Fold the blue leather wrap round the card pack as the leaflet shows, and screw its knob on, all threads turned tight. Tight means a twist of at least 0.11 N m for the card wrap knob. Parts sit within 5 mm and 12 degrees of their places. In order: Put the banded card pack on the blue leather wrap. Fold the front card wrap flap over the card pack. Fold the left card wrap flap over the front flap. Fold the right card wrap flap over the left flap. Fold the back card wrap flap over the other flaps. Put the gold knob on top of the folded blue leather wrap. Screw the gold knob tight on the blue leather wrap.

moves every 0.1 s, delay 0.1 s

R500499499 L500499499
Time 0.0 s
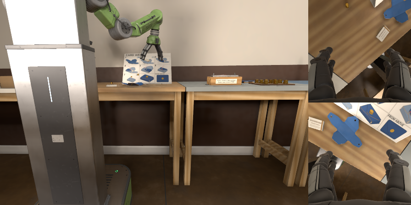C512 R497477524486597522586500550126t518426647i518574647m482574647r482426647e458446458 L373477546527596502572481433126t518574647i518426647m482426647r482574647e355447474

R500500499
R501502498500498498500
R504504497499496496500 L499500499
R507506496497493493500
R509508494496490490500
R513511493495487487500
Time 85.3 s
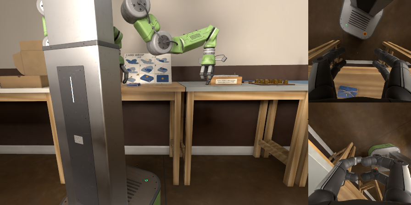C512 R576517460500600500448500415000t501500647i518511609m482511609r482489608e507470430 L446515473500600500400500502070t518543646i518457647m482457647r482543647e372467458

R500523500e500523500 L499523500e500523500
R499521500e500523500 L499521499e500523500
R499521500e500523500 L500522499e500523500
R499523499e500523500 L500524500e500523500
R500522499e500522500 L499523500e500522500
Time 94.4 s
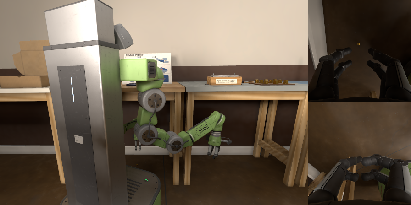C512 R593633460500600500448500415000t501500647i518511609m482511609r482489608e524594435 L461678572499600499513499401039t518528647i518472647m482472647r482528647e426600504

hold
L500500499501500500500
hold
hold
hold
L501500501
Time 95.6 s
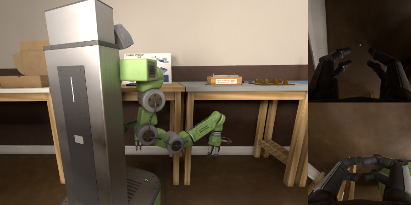C512 R593633460500600500448500415000t501500647i518511609m482511609r482489608e525594435 L462678573500600500515500401039t518528647i518472647m482472647r482528647e427599506

R499512500e500513500 L500512500e500515500
R499518499e500520500 L500518500e500519501
R500524499e500525500 L500524500e500522501
R500528500e500527500 L500528500e501523502
R500526500e500526500 L500527500e500523501
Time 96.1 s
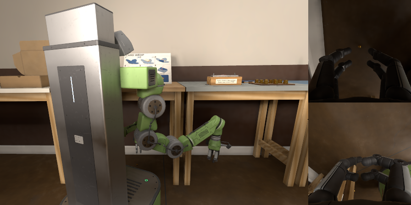C512 R593641460500600500448500415000t501500647i518511609m482511609r482489608e524602435 L462687573500600500515500401039t518528647i518472647m482472647r482528647e427608506

R500524500e500524500 L500524500e500523501
R500521500e500522500 L500521500e500523500
R499522500e500523500 L500522500e500523500
R499521500e500523500 L499522500e500523500
R499522500e500523500 L499522500e500523500
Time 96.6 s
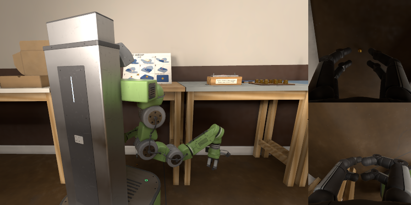C512 R594655460500600500448500415000t501500647i518511609m482511609r482489608e524615435 L462700573500600500515500401039t518528647i518472647m482472647r482528647e427620506

R500522500e500523500 L500522500e500523500
R500521500e501523500 L500522499e500523500
R500517500e501520500 L500518500e500522499
R500511499e501515500 L500511500e499518499
L500504500
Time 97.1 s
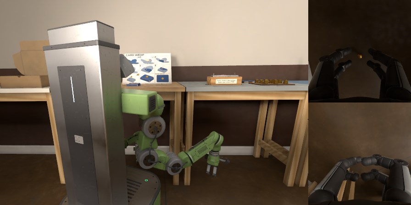C512 R594666460500600500448500415000t501500647i518511609m482511609r482489608e524627435 L462712573500600500515500401039t518528647i518472647m482472647r482528647e427633506

R500500500
hold
R499500500
hold
L500501500
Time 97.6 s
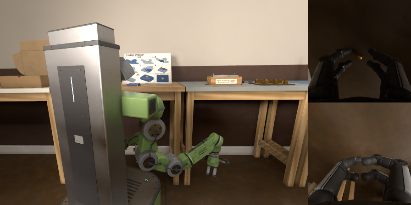C512 R593668460500600500448500415000t501500647i518511609m482511609r482489608e525629435 L462713573500600500515500401039t518528647i518472647m482472647r482528647e427635506

L500509499500499500500
L500517499
L499517499500499499500
L499514499
L500512500
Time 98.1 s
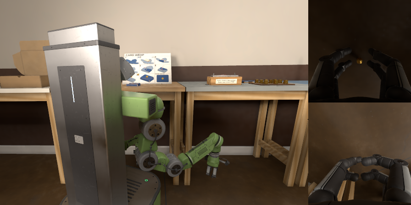C512 R593668460500600500448500415000t501500647i518511609m482511609r482489608e525629435 L462719572500600500516500401039t518528647i518472647m482472647r482528647e428635507

L500510500
L500505500
hold
Li500499500m500499500
hold
Lt500496500i500503500m500503500r500497500
Lt500494500i500505500m500505500r500495500
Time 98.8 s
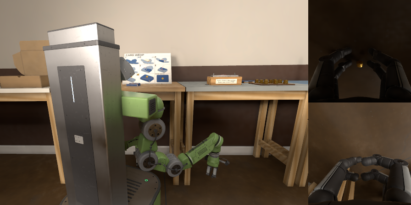C512 R593668460500600500448500415000t501500647i518511609m482511609r482489608e525629435 L462723573500600500516500401039t518528647i518473647m482473647r482528647e428635508

Lt500494500
Lt500494500i500505500m500505500r500494500
Lt500494500i500505500m500505500
Lt500494500i500505500m500505500r500494500
Lt500494500i500505500m500505500
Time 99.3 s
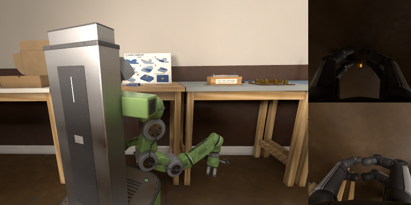C512 R593668460500600500448500415000t501500647i518511609m482511609r482489608e525629435 L462723572500600500516499401022t518518647i518480647m482479647r482526647e428635508

Lt500494500i500505500m500505500r500493499
Lt500494500i500505500m500505500
L499502500501500500500t500494500i500505500m500505500r500493499
Lt500494500i500505500m500505500
Lt500495500i500505500m500505500
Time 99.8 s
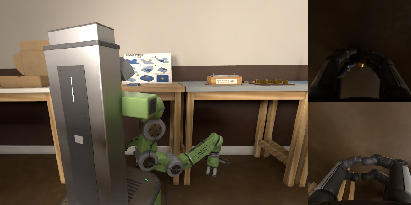C512 R593668460500600500448500415000t501500647i518511609m482511609r482489608e525629435 L462723572500600500517500401005t518508647i518487647m482487647r482526647e428635508

Li500505500m500505500
Li500505500m500505500
Li500506500m500505500r500498500
Lt500496498i500504498m500504498r500497499
L500502499t500492496i500508495m500508496r500491497
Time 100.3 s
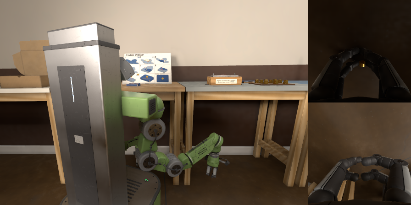C512 R593668460500600500448500415000t501500647i518511609m482511609r482489608e525629435 L462723573500600500516500401000t518506648i518492648m482492647r482523647e428635508

hold
Li500508496
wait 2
L499497500
L499493500
L500487500
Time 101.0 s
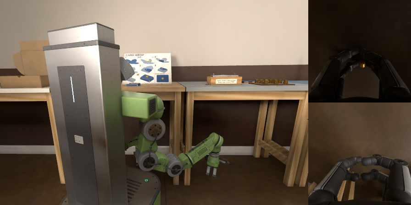C512 R593668460500600500448500415000t501500647i518511609m482511609r482489608e525629435 L462723572500600500516500401000t518504646i518492646m482493646r482522646e428635508

L501482500
L500479500
L500480500
L500487500
hold
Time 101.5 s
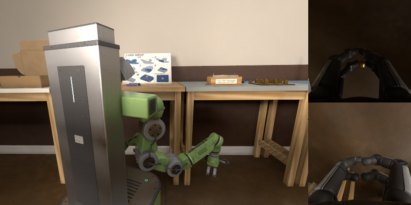C512 R593668460500600500448500415000t501500647i518511609m482511609r482489608e525629435 L462714572500600501516500401000t518504646i518492646m482493646r482522646e427635505

Lt500496498i500505498m500504498r500495498
Li500504498r500495498
Lt500497499r500495499
R500496500 L500496499
R500490500e500490500 L500490499e500492500
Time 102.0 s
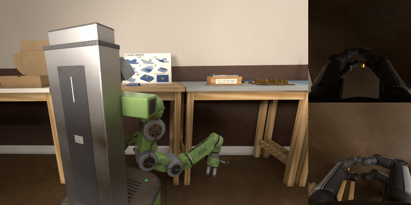C512 R593668460500600500448500415000t501500647i518511609m482511609r482489608e525629435 L462713572500600500516500401000t518504646i518491646m482492646r482522646e427635505

R500483500e500483500 L500483500e500483501
R500477500e500478500 L500477501t500497498e500479501
R499474500e501477500 L500475500e500480500
R499476500e500479500 L500477500e500479500
R500477500e501479500 L499478499i500504499e500478501
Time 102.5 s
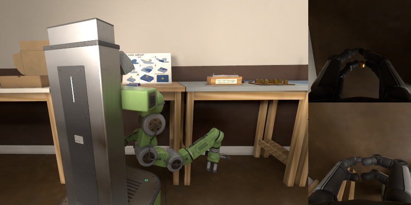C512 R593658460500600500448500415000t501500647i518511609m482511609r482489608e525620435 L462703572500600500516500401000t518504646i518492646m482492646r482522647e427628505

R500478499e501478500 L499478500e500478501
R500478499e500479500 L500478500e500478501
R499478499e500479500 L500478500i500504498e500478501
R500477500e500478500 L500478500e500478501
R499478500e500478500 L500478500t500498499e500478501
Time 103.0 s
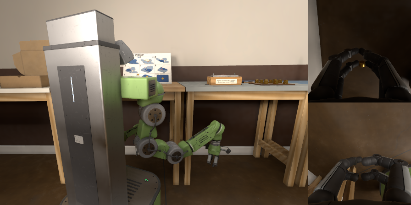C512 R594648460500600500448500415000t501500647i518511609m482511609r482489608e525608435 L462693572500600500516500401000t518504646i518491646m482492646r482522647e427616505

R499478500e500479500 L500478500e500478501
R500478500e500479500 L500478499e500478500
R500478500e501479500 L499479499e500478500
R500481500e500480500 L499481500e500478501
R499486500e499485500 L500486500e501481502
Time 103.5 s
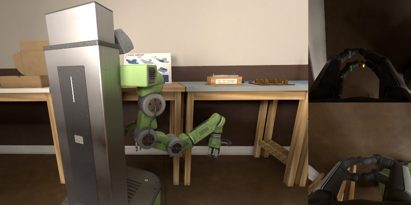C512 R594635460500600500448500415000t501500647i518511609m482511609r482489608e525596435 L462680572500600500516500401000t518504646i518492646m482492646r482522647e427604505

R499493499 L500493500e501489502
hold
R500499500 Li500503499
hold
hold
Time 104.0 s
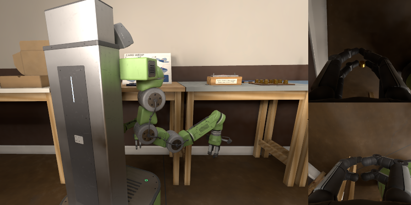C512 R594632460500600500448500415000t501500647i518511609m482511609r482489608e525593435 L462677572500600500516500401000t518504646i518492646m482492646r482522647e427599505

L499490488500504500500
L498480476500507500500
L498473468500510500500
L498470464500512500500
L497469462499513500500
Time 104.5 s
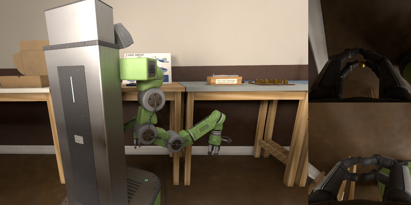C512 R594632460500600500448500415000t501500647i518511609m482511609r482489608e525592435 L461670564500600501507501400000t518504646i518491646m482492646r482522647e423602496

L497469461499512500500
L498470461499512500500
L497471460499513501500
L498473458499513501500e488499474
L498476456499513500500e486499473
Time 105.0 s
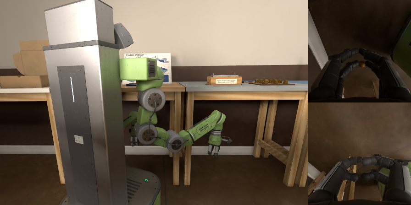C512 R594632460500600500448500415000t501500647i518511609m482511609r482489608e525592435 L459652541500600501482501402000t518504646i518491646m482492646r482522647e416603480

L498481454499513500500e484498473
L499486452499513500500
L500490451499513500500
L500494451499513501500
L501497450499513501500
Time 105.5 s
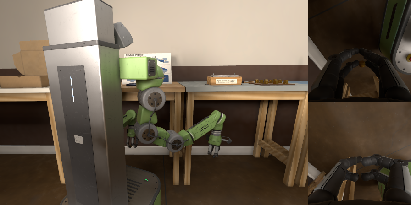C512 R594632460500600500448500415000t501500647i518511609m482511609r482489608e525592435 L458644516500600501459501409000t518504646i518491646m482492646r482522647e406602465

L501498449498513500500
L500499449498513500500
L500499450499512500500
L501499450499512500500e475498499
L501499451499512499500
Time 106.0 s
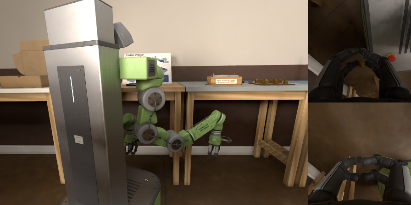C512 R594632460500600500448500415000t501500647i518511609m482511609r482489608e525592435 L458643490500600501439501421000t518504646i518491646m482492646r482522647e392599458

L500499455499511500500
L500499463499509500500
L500500478499506500500
hold
hold
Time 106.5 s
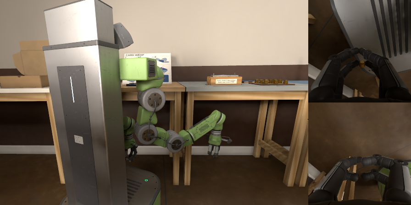C512 R594632460500600500448500415000t501500647i518511609m482511609r482489608e525592435 L458643472500600501427501431000t518504646i518491646m482492646r482522647e384598462

hold
L500499500
R500496500e500497500 L500496500e500498500
R500492500e500493500 L499493499e500495500
R499489500e500490500 L499490499e500491500
